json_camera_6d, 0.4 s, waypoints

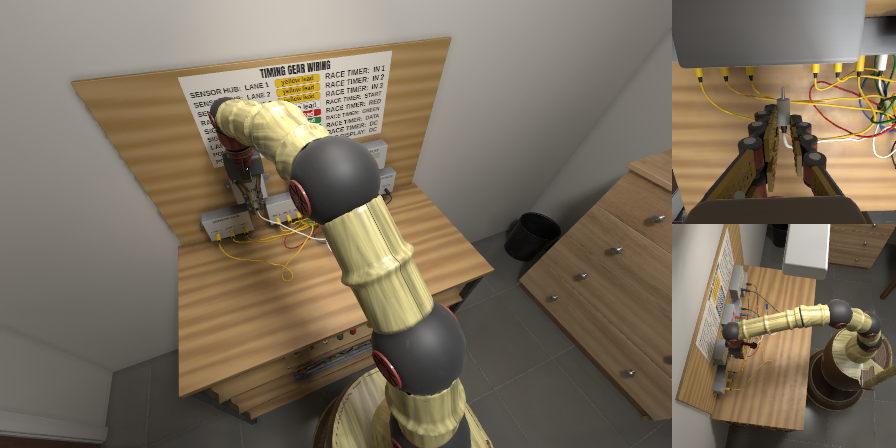R -243 -57 813, 0 67 74, 93 -28 26, 12. Base. Head -22 48. Camera 778, 0 -67 -74
{"arm": {"position": [-0.243, -0.057, 0.813], "rotation": [-0.376, -0.687, 0.622, 0.927, -0.276, 0.255], "gripper": 0.012}, "base": [0.000, 0.000, 0.000], "head": [-0.378, 0.835]}

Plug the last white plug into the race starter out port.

{"arm": {"position": [-0.253, -0.063, 0.819], "rotation": [-0.376, -0.692, 0.616, 0.927, -0.274, 0.258], "gripper": 0.000}, "base": [0.000, 0.000, 0.000], "head": [-0.376, 0.835]}
